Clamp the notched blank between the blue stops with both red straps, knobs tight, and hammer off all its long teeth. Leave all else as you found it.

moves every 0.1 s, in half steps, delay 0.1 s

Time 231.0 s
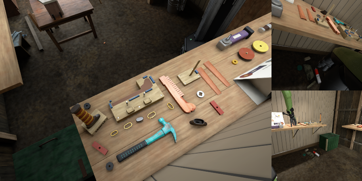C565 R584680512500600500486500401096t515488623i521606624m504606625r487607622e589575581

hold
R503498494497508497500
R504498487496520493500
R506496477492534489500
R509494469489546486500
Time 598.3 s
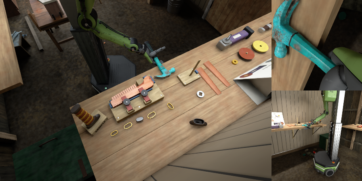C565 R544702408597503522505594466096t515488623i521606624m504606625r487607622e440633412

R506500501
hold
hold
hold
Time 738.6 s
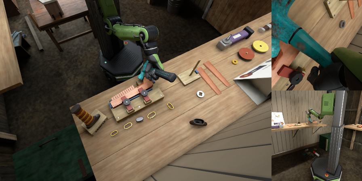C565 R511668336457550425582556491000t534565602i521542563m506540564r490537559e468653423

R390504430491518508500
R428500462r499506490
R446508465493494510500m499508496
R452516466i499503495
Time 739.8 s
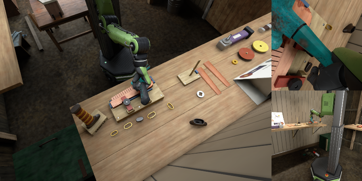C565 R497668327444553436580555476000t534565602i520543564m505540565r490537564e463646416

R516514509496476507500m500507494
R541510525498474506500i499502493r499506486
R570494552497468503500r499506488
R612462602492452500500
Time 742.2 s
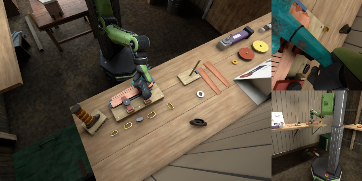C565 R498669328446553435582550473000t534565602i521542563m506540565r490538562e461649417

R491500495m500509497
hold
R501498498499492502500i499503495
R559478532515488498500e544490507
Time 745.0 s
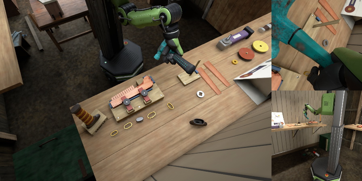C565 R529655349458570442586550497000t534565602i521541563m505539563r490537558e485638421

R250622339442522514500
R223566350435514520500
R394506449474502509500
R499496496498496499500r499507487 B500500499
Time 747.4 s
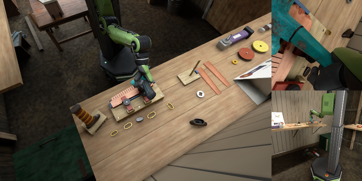C565 R500669329447552433581555479000t534565602i521542563m506540564r490537560e464648417

R489500488498498499500
R490498491
hold
Rr500506489
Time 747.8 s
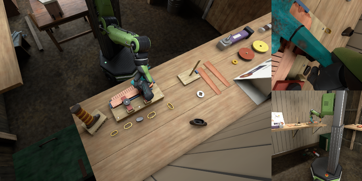C565 R499669328446553434581554477000t534565602i521542563m506540564r490537561e463648417

hold
hold
R493502494i499504495
R495502494m499509498
hold
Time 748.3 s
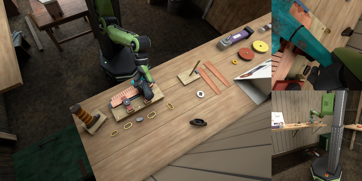C565 R499669328447553434581554478000t534565602i520542563m505540564r490537561e463648417

hold
Rm500509498r499506489
hold
Ri500504495
hold
Rr500506489
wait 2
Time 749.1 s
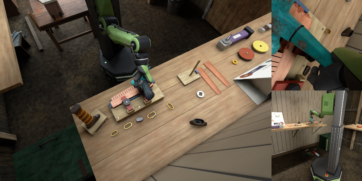C565 R499669328447553434581554478000t534565602i520542563m506540564r490537560e463648417

R492502493
hold
hold
hold
Rr499506489
hold
Ri500504496
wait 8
Rr499506488
hold
Ri501504496
hold
hold
hold
hold
Ri500504496r500506489
hold
Ri499504497m499510499
hold
hold
Rr499506489
hold
hold
hold
Rm500510499
hold
hold
hold
hold
R542474534513508485500
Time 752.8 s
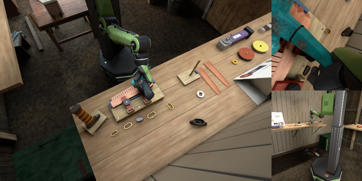C565 R499669328447553434581554477000t534565602i521542563m506539564r490537560e463648417

R592446576528524469500
R624416608535530460500
R623402625538532463500r499506492
R615388631539532466500
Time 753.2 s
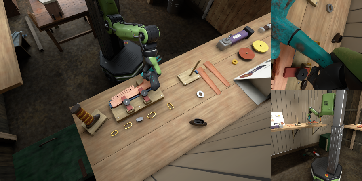C565 R516659344450573454586542472000t534565602i521542564m506539563r490537558e478642419

R599388624540530472500i500504495
R565422582529520481500
R522476523510504495500r499507493
R454560425481478515500
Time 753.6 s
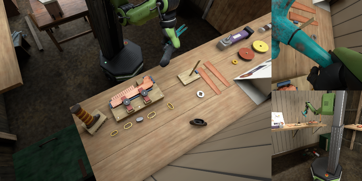C565 R532643365456587478587535464000t534565602i521541563m506539563r490537558e489634421

R393624341457454533500
R338652315445444550500m499510500r500507493
R304640332442446560500i500505495
R353586397460462544500
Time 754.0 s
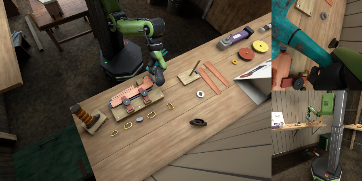C565 R505667333447560440583550477000t534565602i521541564m505539564r490537558e463649418

R515488513503498497500
R495498490496496501500
R491500489
Ri500504495m500509498r499506490
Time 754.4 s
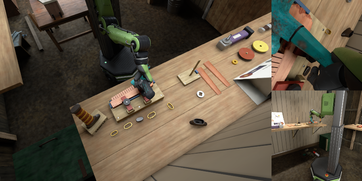C565 R499669329447552434581553477000t534565602i521542563m505540565r490538561e462649417

R493498496
hold
R507492504503500497500r499506489
R551468540516512482500m500509497
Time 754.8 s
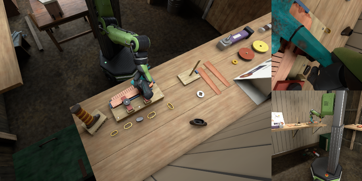C565 R499669329446553434581553476000t534565602i521542563m505540565r490537561e462649417

R596440577527524466500i500503495
R626416609535530460500
R627402621538530463500
R615394624539530468500
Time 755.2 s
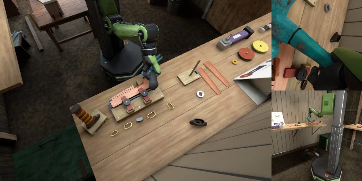C565 R516658345450574455587540469000t534565602i521541563m505539563r490537558e478643419

R594400610535526473500
R558434570524516484500
R509492505505500497500m500510499
R440572409477474520500
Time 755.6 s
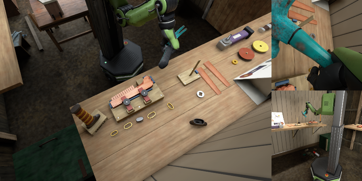C565 R531644363456586475587533463000t534565602i521541563m505539563r490537558e487636421

R381634335454452541500i499504495r499507493
R327648320444444554500
R294632340441446564500
R379562422466468538500i500505495
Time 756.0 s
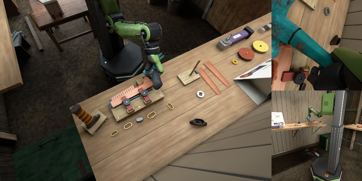C565 R501669330447556436582551476000t534565602i520541563m506539563r490537558e460651418

R539478529511504491500
R663404597540532451500i500505496
R627398611550538467500
R532430587543532494500
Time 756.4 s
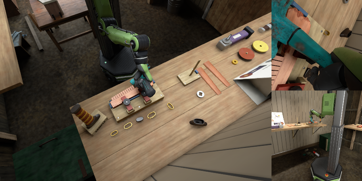C565 R504666333448561440584548476000t534565602i520541563m506540563r490537558e467648418

R485464543529518502500
R488486511m499510500
R504496499
hold
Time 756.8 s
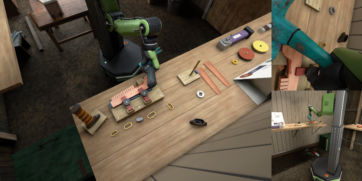C565 R506659345442571461581552473000t534565602i520541563m506540563r490537558e474641417

R523486513504502495500
R558466536508508481500
R597444560513514471500
R617428577514516467500i501505496
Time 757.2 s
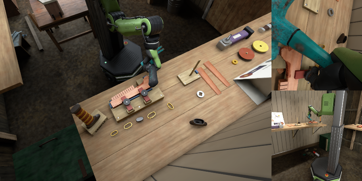C565 R513655349445576464584547471000t534565602i520541563m505540564r490537559e479639418

R609428577514516469500r500506493
R569452550510510480500
R516492501502498494500
R441568413478472518500
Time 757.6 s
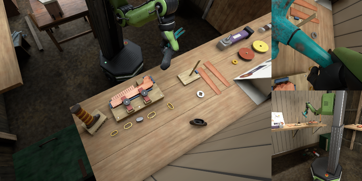C565 R530645361455585472587535466000t534565602i521542563m505540564r490537559e487636421

R381632341455450539500
R327648325446444555500i500505495
R297626343444448560500
R349574404461464545500r499506493
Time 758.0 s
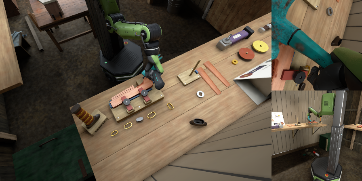C565 R501669330447555435582553479000t534565602i521542563m505540564r490537559e461650418

R501494504502500499500r499506487
Ri499505495m499509498r499506490
R490500491
Rm500509497
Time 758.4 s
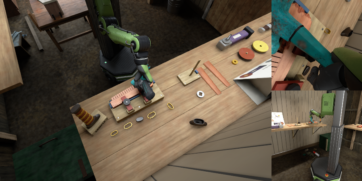C565 R499669328447552433581553477000t534565602i521542563m505540565r490538561e462649417

R493500494i500504496
hold
R521486515509502492500r499505489
R566460551523514480500
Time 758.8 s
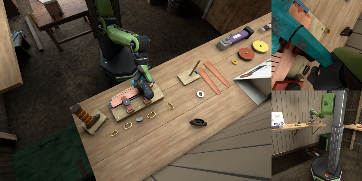C565 R499669329447553434582553477000t534565602i520542563m506540564r490538561e463649417

R604432586535524469500
R620412607539528468500m499509498r499506491
R616398616540526470500
R607392618541526475500
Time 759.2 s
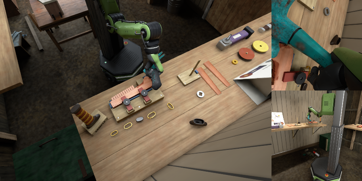C565 R518657347450575457586542472000t534565602i520542563m505540563r490537559e480640419

R577412590533520481500
R542452546
R477528464494486507500
R410604375465460527500r500506491
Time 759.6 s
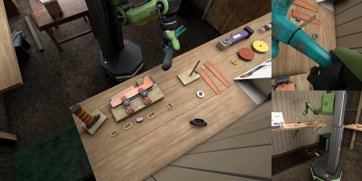C565 R530644361454584473587538469000t534565602i520542563m505539563r490537559e487634420

R351648323449446545500
R306642326443444558500
R302614361447450559500r499506492
R443524466484482518500
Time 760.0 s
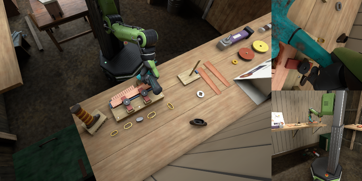C565 R498669327447551432580557480000t534565602i520542563m505540565r490537564e464648417

R496498493496496499500m500509498
R489500488498498499500
hold
R493500496
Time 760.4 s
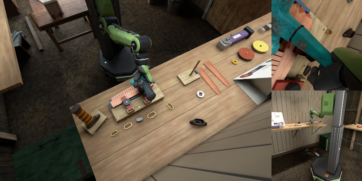C565 R499668328446553434580556479000t534565602i520542563m505540564r490537561e463648417

hold
R509492505503498497500r500506489
R565456555523516478500m500509498
R629412612543534461500
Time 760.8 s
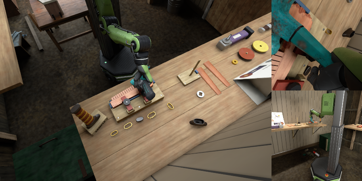C565 R500668330446555437581554478000t534565602i520542563m505540564r490537559e467646417

R666368658555542456500
R652358662553540464500i500504495r499506492
R592402605535524479500
R519474520512504495500
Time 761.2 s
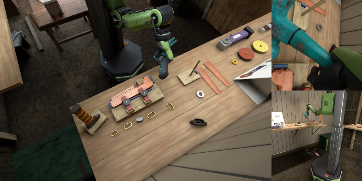C565 R529646360452584473587540470000t534565602i521542563m506539563r491537558e489632420

R437564412479474515500
R380626336451450531500
R332650322443442550500m499510500r499507493
R304640345444442560500
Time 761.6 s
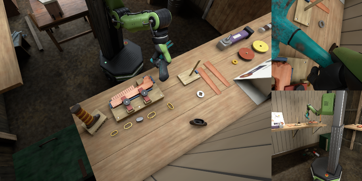C565 R516657344449572453586546477000t534565602i521541563m506539563r490537558e478640418

R371580415465462542500i500505495
R501494504502500499500r499506487
Rr499506490
R488502490
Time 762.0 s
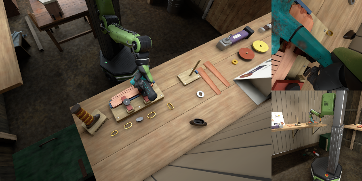C565 R499669328446552434580557480000t534565602i521542563m505540565r490538561e464647416

R492500493m500509498
R493502494
hold
R534476531512506489500
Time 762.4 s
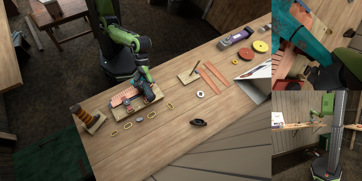C565 R499669328446553434580556480000t534565602i521542563m505540564r490537561e464647416

R600436591531526466500r499506489
R650390647544540453500m500509498
R661358682551546455500i500504495r499506491
R619378646541534466500
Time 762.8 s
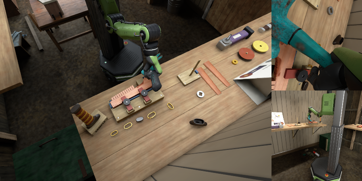C565 R519656349450576459586543473000t534565602i521542563m505540563r490537558e482639420

R558434572524516484500
R477524466496490505500r499506492
R408604370467462528500
R353646324449444545500
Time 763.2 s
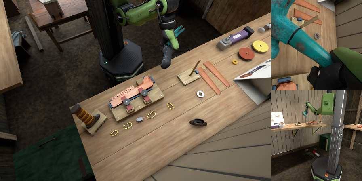C565 R527647360453583470587539470000t534565602i521541563m506539563r490537558e486636420

R308640332445444559500i500505496e338582491
R305610364449450560500r499507493
R444522464484482518500
R622438574527520464500m500510500
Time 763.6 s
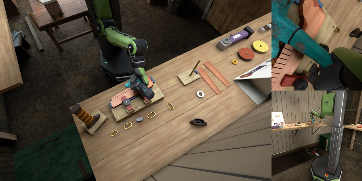C565 R489674324446542427575563481000t534565602i521541563m506539563r490537558e455652418

R685390622548538450500
R605404611549536475500
R522440573539526495500
R489470530523514499500r499507494
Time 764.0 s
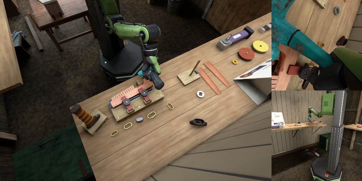C565 R510660344444567452582554479000t534565602i521542564m506539563r490537558e474643417

hold
hold
hold
R516488509494488498500m499510499
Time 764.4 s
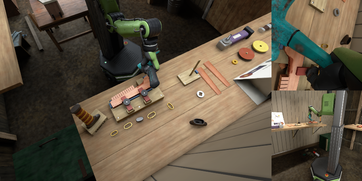C565 R507659345442570458581555478000t534565602i521542564m506540564r490537558e474642417

R519484508484476497500i500505494
R522482509473466498500
R527478514467460498500
R527476521462456501500
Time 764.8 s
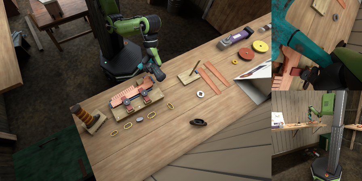C565 R510656346451561438584552485000t534565602i521542564m505540564r490537558e470650421

R525476522461456503500r500507494
R523476521461458503500
R525478522459458504500
R524478526459460504500i500506494
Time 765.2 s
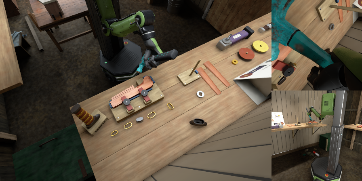C565 R516651348473536411585552495000t534565602i521542564m505540564r490537558e461660427

R520480529457460506500
R519478533456462508500
R517478534456464508500
R517476534453464509500
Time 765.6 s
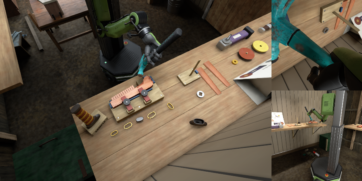C565 R520645353499503400583556501000t534565602i521542563m505540564r490537558e450668433

R515482532453466509500r499507494
R502504515462474507500
R486530498475482505500
R473548486488490505500
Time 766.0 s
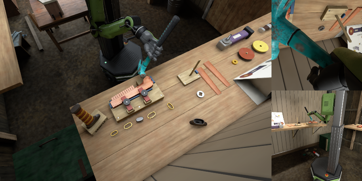C565 R522643357519473406580560499000t534565602i521542563m505540564r490537559e437670436

R470548483
R480532490501498502500
R494512500501498502500
R500500506
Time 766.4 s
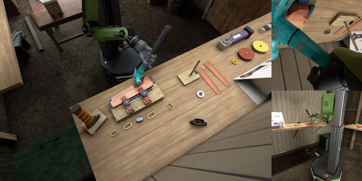C565 R517651353522470407580560500000t534565602i521542563m505540564r490537559e430669436

hold
hold
R498498506501500504500
R511476518
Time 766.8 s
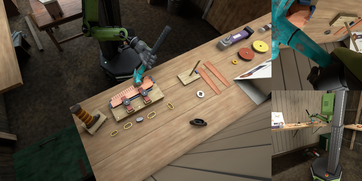C565 R518651353523470407579561499000t534565602i521542563m505540564r490537559e430669436

R533436541499500502500
R540426548
R524456530
R484526489
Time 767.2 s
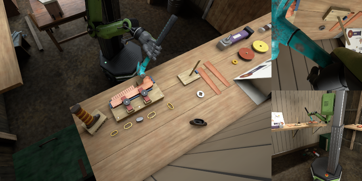C565 R524640360522469408579561498000t534565602i521542563m505540564r490537559e439671436

R438604444503498503500
R425622436505496504500
R453570467
R488516498
